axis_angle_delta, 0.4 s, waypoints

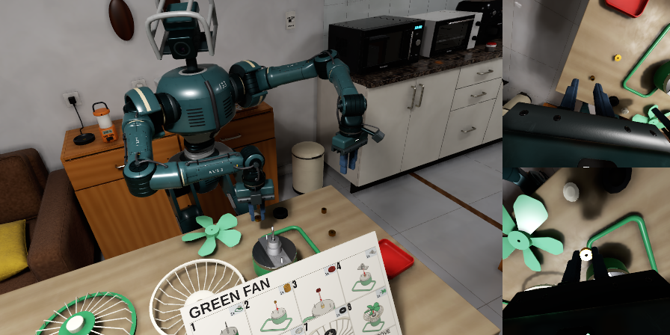R 449 -55 95, 1 0 -100, 52 85 0, 20. L 548 238 196, 0 0 -100, 1 -100 0, 29. Base. Camera 1121 -482 759, -72 45 -52, 57 81 -9

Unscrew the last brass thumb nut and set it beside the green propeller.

right position: -3.6 1.0 -6.5; rotation: 0.00 0.00 -1.00 11.7; gripper: 0.0
left position: 0.0 0.0 0.0
base: 0.0 0.0 0.0
